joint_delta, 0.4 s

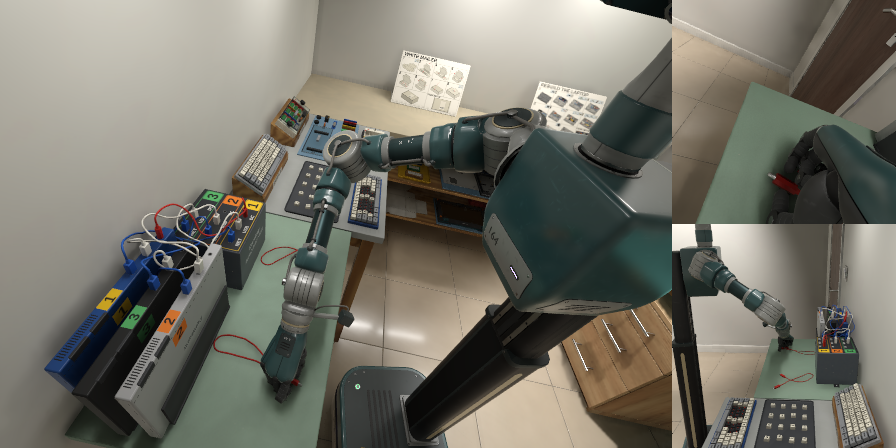R joints 60 29 -107 94 58 -23 15, 407 76 -4, -14 11 -98, 43 90 4, 10, tips 17 29 106, 18 66 108, 6 43 74, -10 40 66, -21 39 59. Torso joints 793. Base. Camera 440 329 716, -14 -72 -68, -99 4 16

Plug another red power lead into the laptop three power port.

R518498482487537517476502t499498501i499500500m500500500r500500499l500500500
